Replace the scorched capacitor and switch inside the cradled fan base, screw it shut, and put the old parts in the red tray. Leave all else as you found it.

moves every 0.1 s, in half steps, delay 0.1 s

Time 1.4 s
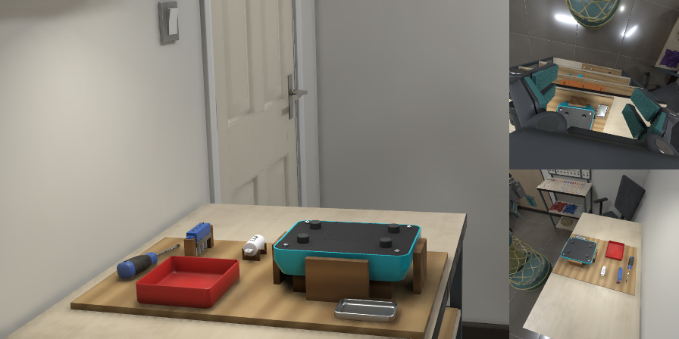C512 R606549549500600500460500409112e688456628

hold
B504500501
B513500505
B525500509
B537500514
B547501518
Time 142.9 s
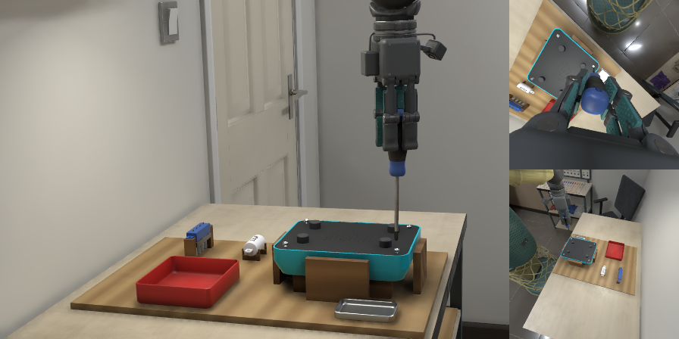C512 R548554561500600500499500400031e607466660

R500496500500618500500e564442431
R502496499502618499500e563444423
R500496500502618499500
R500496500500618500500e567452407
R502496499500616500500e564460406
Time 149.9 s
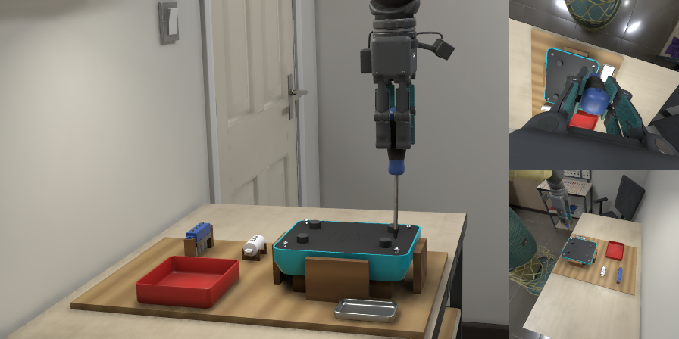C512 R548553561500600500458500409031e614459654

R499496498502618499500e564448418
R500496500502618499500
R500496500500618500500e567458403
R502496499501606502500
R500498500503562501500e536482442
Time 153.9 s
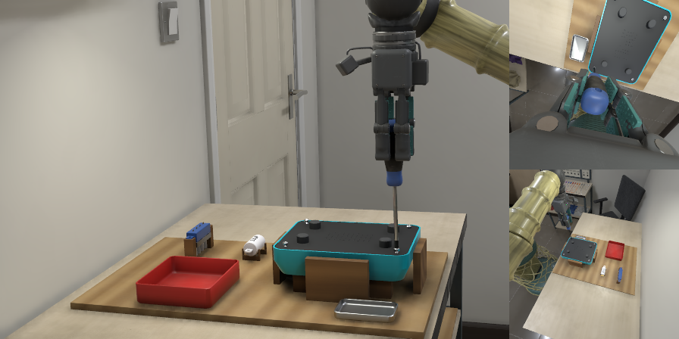C512 R548558562500600500531500595031e576511678

R500504500498392501500e473556500
R500504500498414501500
R500504500499454498500
hold
hold
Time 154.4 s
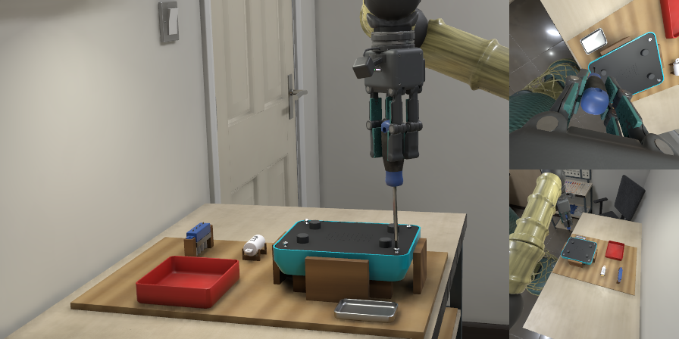C512 R548558562500600499453501588031e570522678

R502492499e499500496
R502482499500508500500e501494496
R501482497500546500500e512470498
R501490497502586499500e523450499
R500494500502602499500e527446500
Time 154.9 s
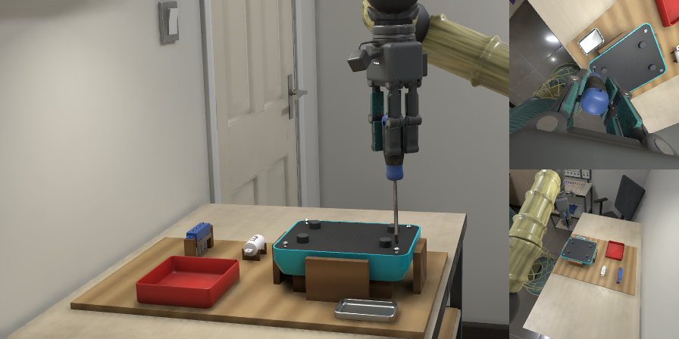C512 R548556561500600500466500594031e571519677

R500496500500608500500
R500496500500608500500e532444500
R502496499500608500500
R499496498499606498500e534446493
R500496500500610500500e535446491
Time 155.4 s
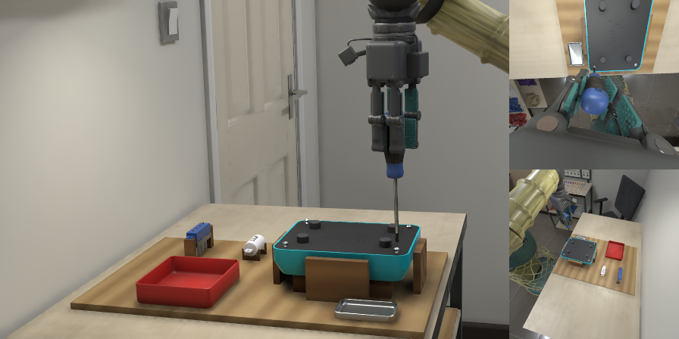C512 R548555561500600500568500573031e579504677

R502496499500612500500
R502496499500612500500e541436485
R501496497500612500500e540440481
R500496500500612500500
R500496500501614497500e546436473
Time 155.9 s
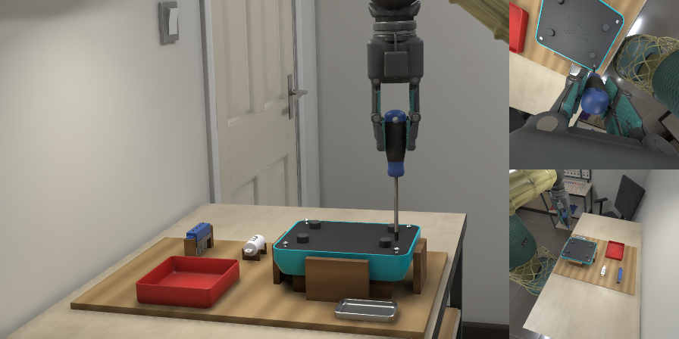C512 R548555561500600500597500476031e590488673

R502496499501614497500e547440468
R499498498500616500500e551436463
R499496498500618500500e558432458
R502494499500618500500e558434452
R502496499502618499500
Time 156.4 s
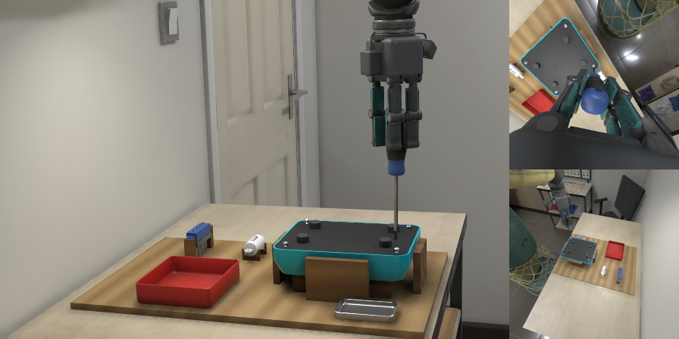C512 R548554561500600499524499403031e603470664

R502496499502618499500e564436437
R501496497500620500500
R500496500500618500500e566444424
R500496500502616499500e564448418
R500496500502618499500e565452410
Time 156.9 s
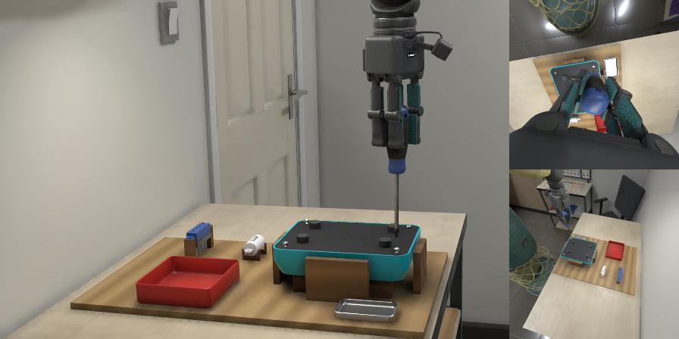C512 R549553561500600499423500436031e621453646

R501496497500618500500
R502496499501606502500e560466407
R500498500501564502500
hold
hold
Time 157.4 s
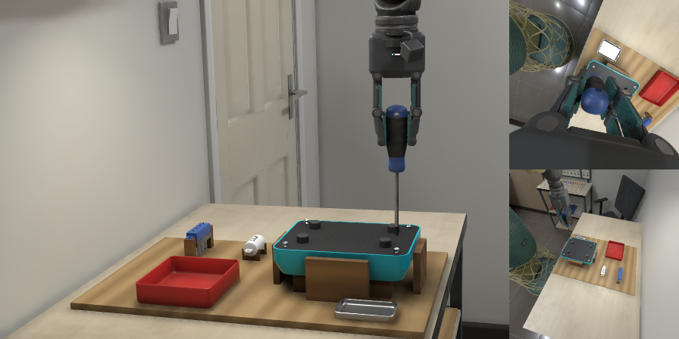C512 R549553560500600500401500515031e636443624

hold
R501504497502500499500e492504507
R499514498e483508512
R498518501e480510517
R500518500e481508519
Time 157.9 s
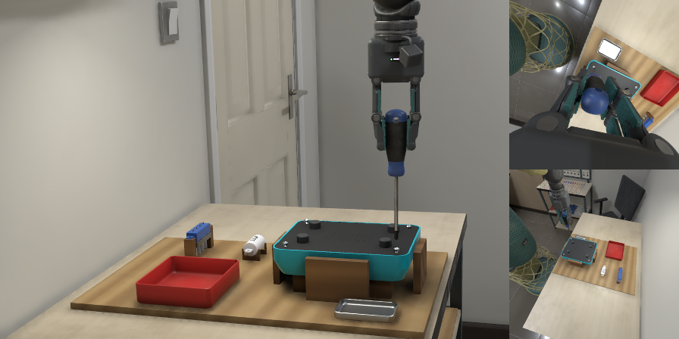C512 R548555560500600500401500515031e634444625

R502516499
R502512499
R501510497
R500508500500492500500
R500506500500450500500e469518546
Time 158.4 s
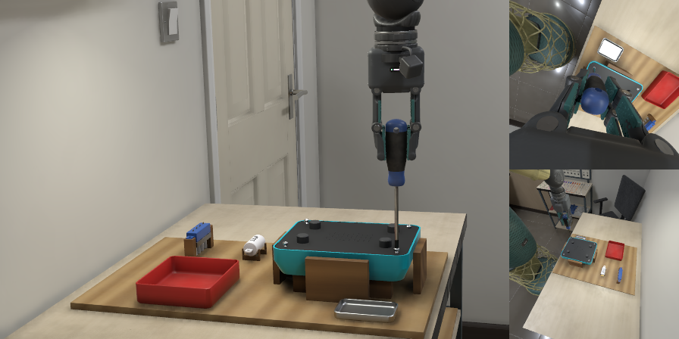C512 R549558560500600500401500514031e631445627

R500506500500406500500
R499506503499386498500e433546597
R501506502497382499500
R502504499497380499500e432560589
R502504499500382500500e433564580
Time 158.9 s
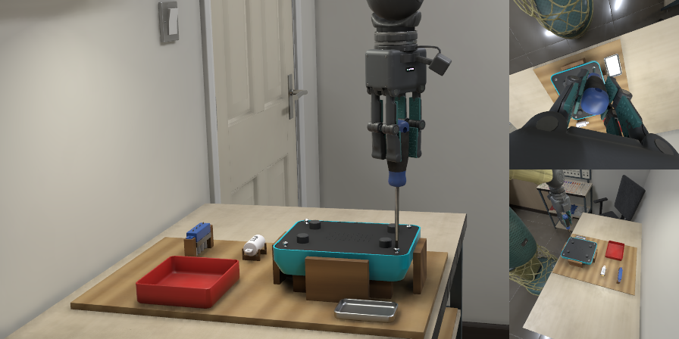C512 R549558561500600500421500439031e619454645

R501504502498394501500
R499504503498406501500e460542546
R500504500498406501500
R500504500500394500500e451556545
R498504501500386500500
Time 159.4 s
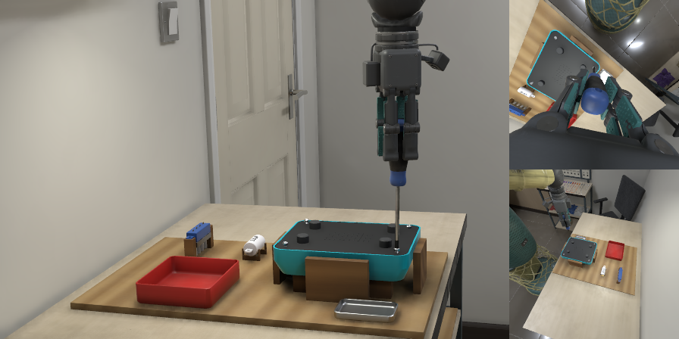C512 R549558561500600501516501401031e605467661

R498504501497382499500e444572547
R500504500497382499500e443574544
R500504500498384501500e448572535
R498504501498384501500
R500504500500386500500e455568523
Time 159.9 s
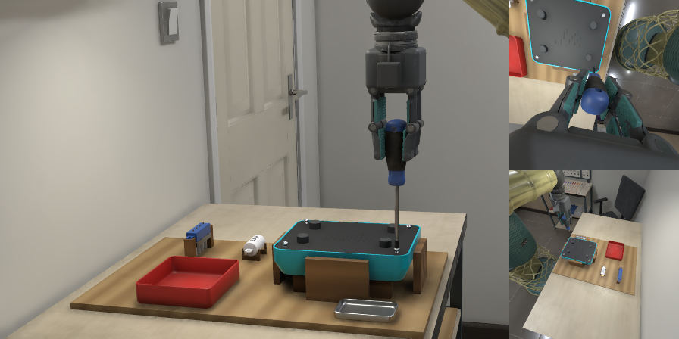C512 R548558561500600500591500459031e592485672

R499504498500386500500
R499504498499386498500e459566515
R499504498499388498500e459568515
R500504500498390501500
R500504500498390501500e465562509
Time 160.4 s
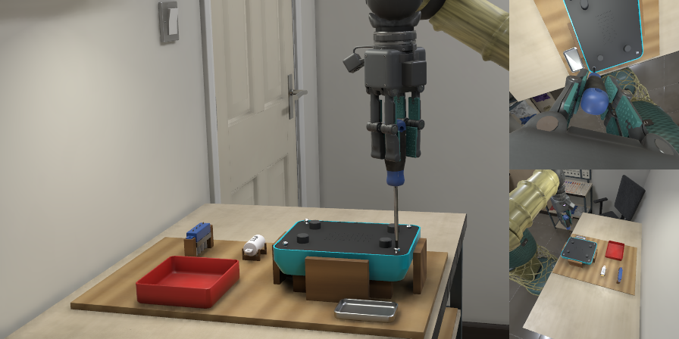C512 R548558561500600500574500568031e581502677

R500504500500390500500
R499504498500392500500e469556502
R499502498500392500500e469560502
R500502500500390500500
R500502500500412500500e477548499
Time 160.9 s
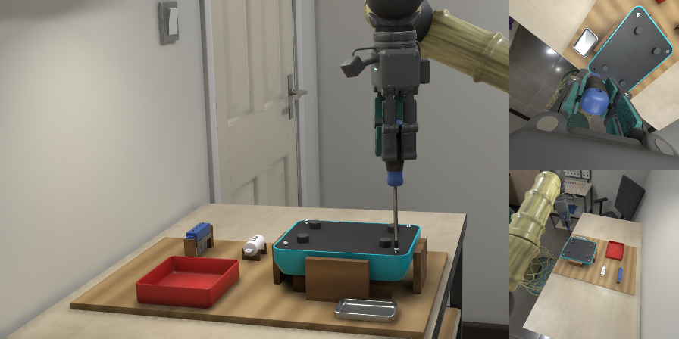C512 R548558561500600500481500598031e572517678

R501502497500454500500
hold
hold
hold
R500496500497458499500
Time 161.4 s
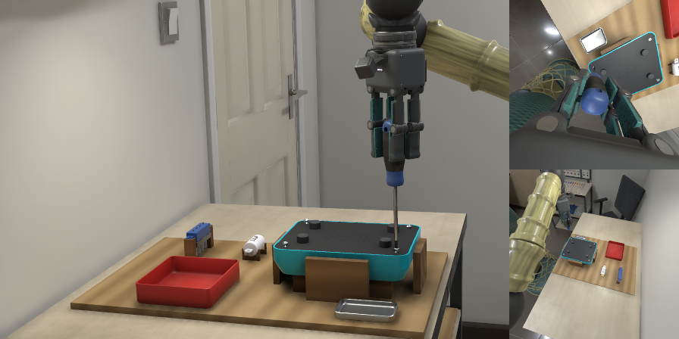C512 R548558561500600501452499588031e569523677

R500490500497416499500e484534497
R500484500500400500500e478542490
R500484500501414502500e482532489
R501488502500486500500
R502492506500564500500e518466511
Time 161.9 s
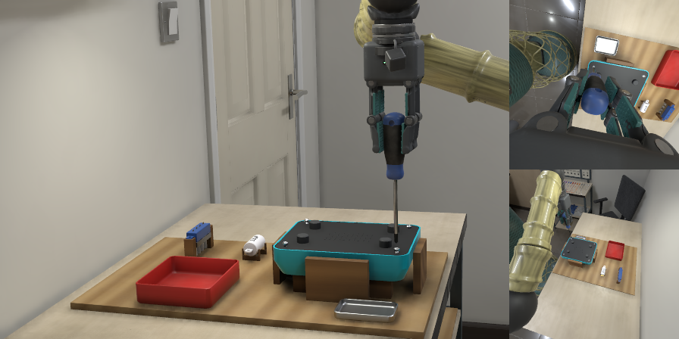C512 R548555562500600500408500540031e566530676

R504494511500600500500e529454518
R506496517502606499500e535450523
R507498521501610497500e539448523
R509498522500610500500e541450524
R509496522500610500500e543450524
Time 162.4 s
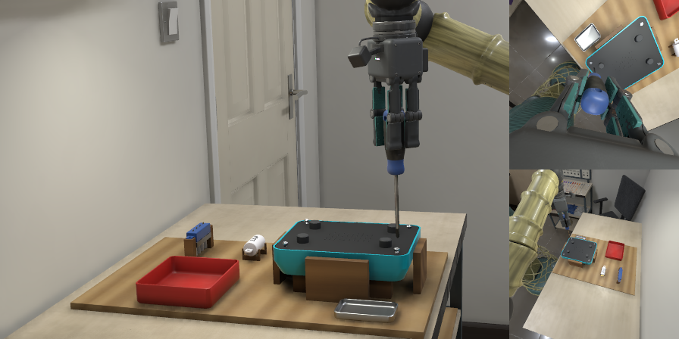C512 R549555565500600500469500595031e573518680

R507496523500612500500e545448521
R507496523500614500500e548446518
R509498522500612500500e549446516
R509496522502612499500e548446512
R509496522501612497500e549446509
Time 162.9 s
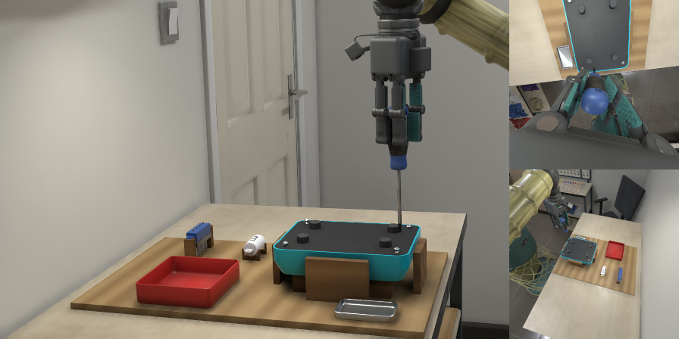C512 R552554572500600500575500566031e586504686

R509498520499612498500e552448506
R509498520500612500500e554446504
R509496522502612499500e552446500
R509496520502612499500e556444497
R509498520500612500500e557446494
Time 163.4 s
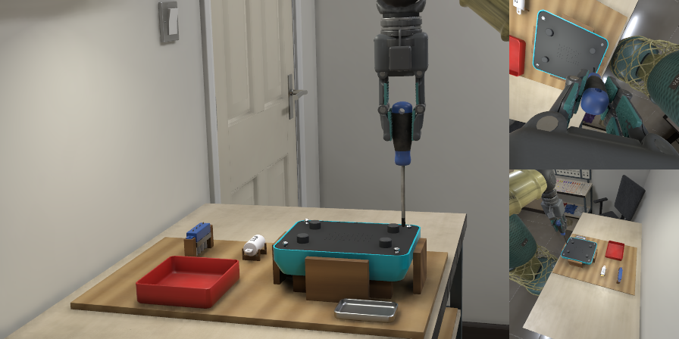C512 R554554578500600500595500467031e600490688

R509496520500612500500e558446492
R509496520502612499500e558444485
R508496518502612499500e559444481
R508496518500612500500e562444476
R509498520500612500500e562444472
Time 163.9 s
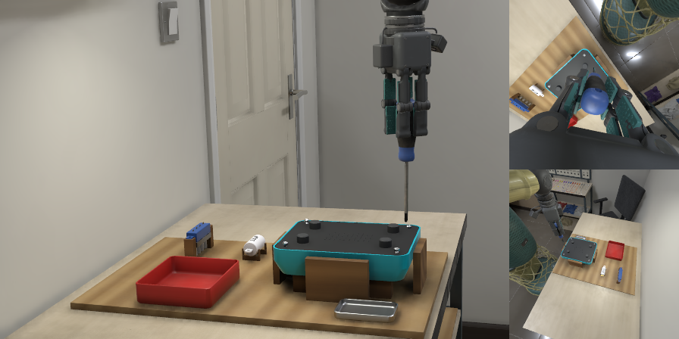C512 R556553583500600500518500402031e616475685

R507498523502612499500e564444465
R507496521502612499500e564446458
R506496519500612500500e564446452
R506496519500612500500e564444446
R506498519502610499500e564446437
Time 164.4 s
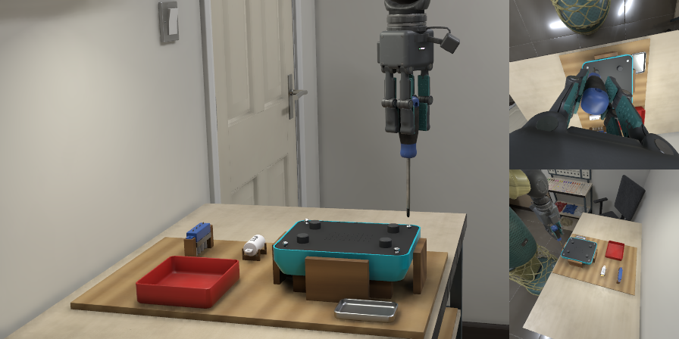C512 R558553589500600499423500436031e633460675

R506498517502612499500e563448427
R504496513502612499500e561450415
R503496510502608499500e555452409
R499498504501574502500e535470434
R499500503501528502500
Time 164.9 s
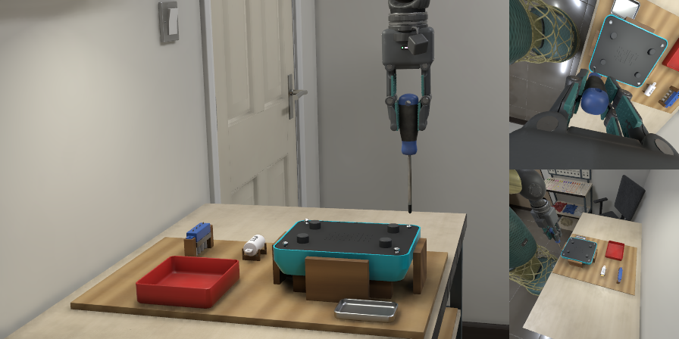C512 R559552593501600500405501532031e649446655

R499500503
hold
hold
hold
hold
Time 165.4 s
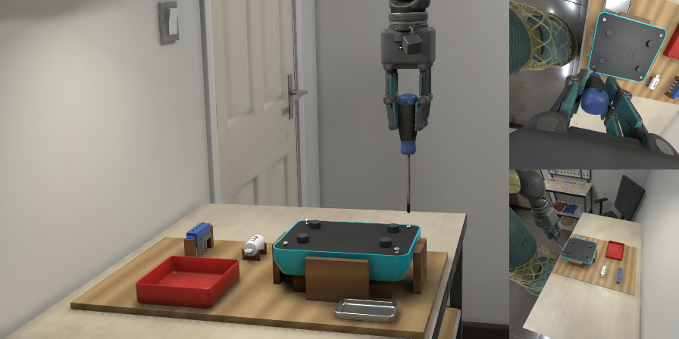C512 R559552593500600500407500537031e651445651

R501510502
R503520501
R503524501
R503522501
R503518501
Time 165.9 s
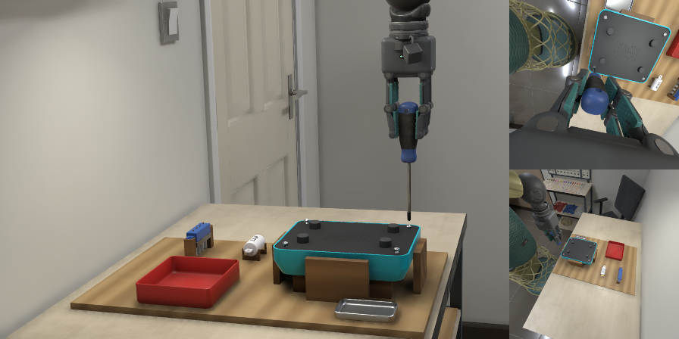C512 R559557594500600500407500537031e650445651

R500512500
R497508499
R499506498499492498500e489506512
R502504499499452498500e475522552
R502504499499410498500e458542591
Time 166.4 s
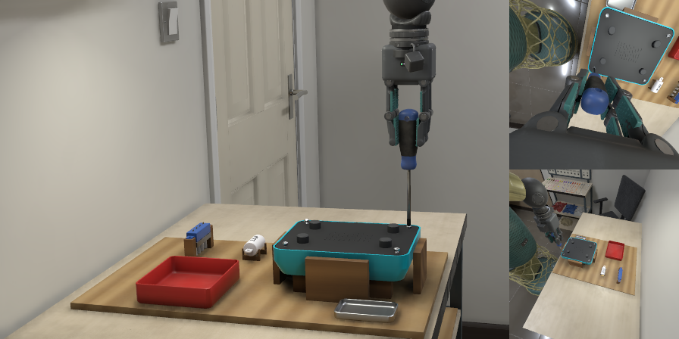C512 R559559593500600501405500531031e648445650

R500504500499390498500e446556606
R500504500499384498500
R499504498499382498500e444564594
R501504497497384499500
R500504500497384499500e447568578
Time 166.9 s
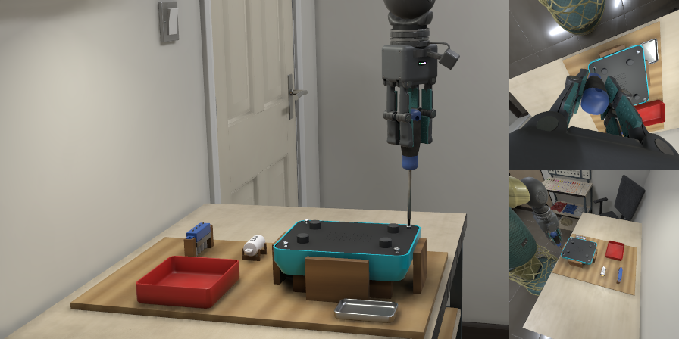C512 R560559593500600501425501434031e636458674

R500504500498386501500
R499504498498384501500e451568562
R501506497497384499500
R499506498497384499500e454570553
R499506498496384499500
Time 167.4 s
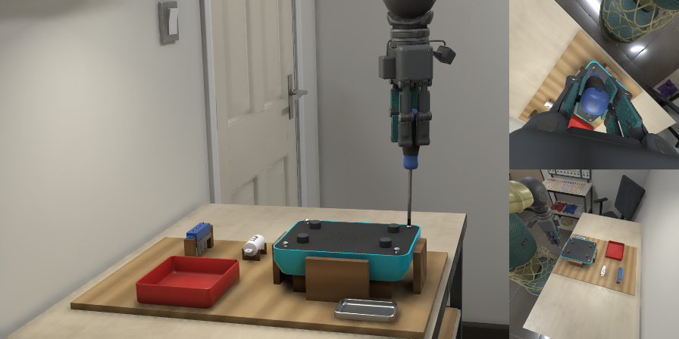C512 R560559594500600502512502401031e624474690

R499506498496384499500e460570544
R501506497496386499500
R502506499497388497500e460564534
R502506499497390497500
R499506498497388497500e462562525
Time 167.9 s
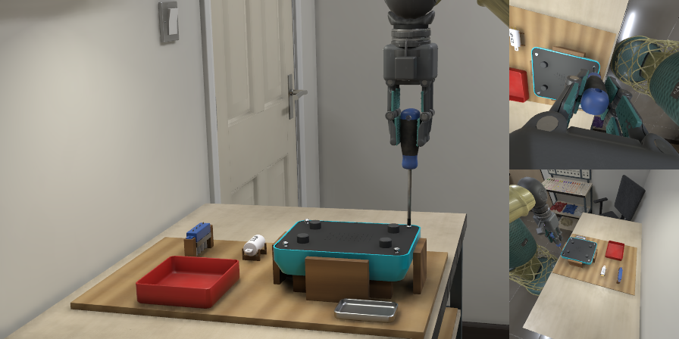C512 R560559594499600501596501473031e613490700

R501506497497390499500
R502506499499390498500e466558517
R501506497499388498500
R499506498499388498500e466556513
R500506500497390499500
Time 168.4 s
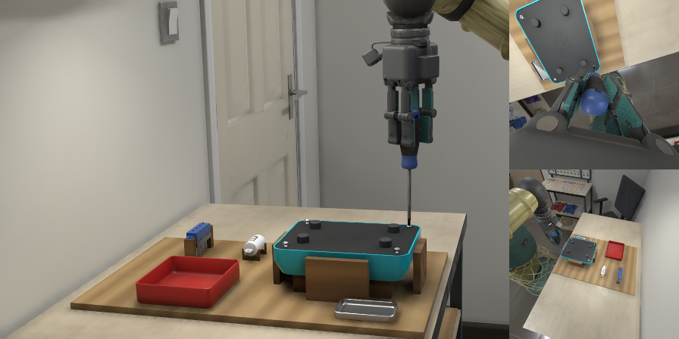C512 R560559594500600501572499569031e605504704

R500506500497392499500e471556514
R499506498496390501500
R499506498496390499500e471558509
R499506498496390499500
R499506498497408499500e477548505
